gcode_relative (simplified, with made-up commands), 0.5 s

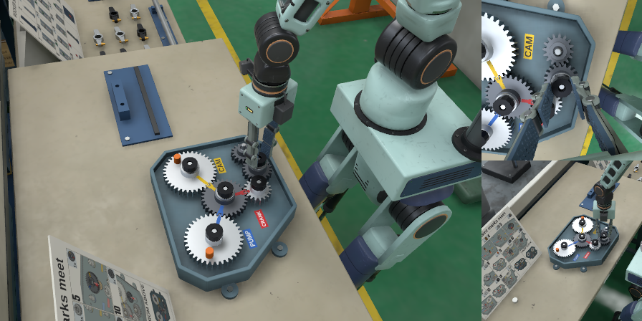R 299 -32 101, 0 0 -100, -91 -41 1, 32. Base. Camera 605 551 828, -27 -60 -75, -94 34 7

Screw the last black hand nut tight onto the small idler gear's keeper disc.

G91 G1 X0.0 Y0.0 Z0.0 A0.0 B0.0 C0.0 S18.2
